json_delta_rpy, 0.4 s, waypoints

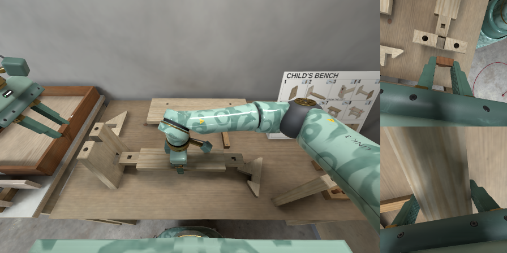R 377 33 845, 1 -1 -100, -100 2 -1, 80. L 368 332 1049, 1 -34 -94, -100 0 -1, 27. Base. Head 0 52. Camera 156 1 1328, 61 0 -79, 0 -100 0

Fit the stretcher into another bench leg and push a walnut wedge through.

{"right": {"position": {"x": 0.4, "y": 5.2, "z": 1.0}, "rotation": {"roll": 0.0, "pitch": 0.0, "yaw": 0.5}, "grip": 0.63}, "left": {"position": {"x": 8.2, "y": 7.6, "z": -28.1}, "rotation": {"roll": -14.7, "pitch": 0.1, "yaw": -0.5}, "grip": 0.00}, "base": {"forward": 0.0, "left": -0.2, "turn_left": 0.0}}
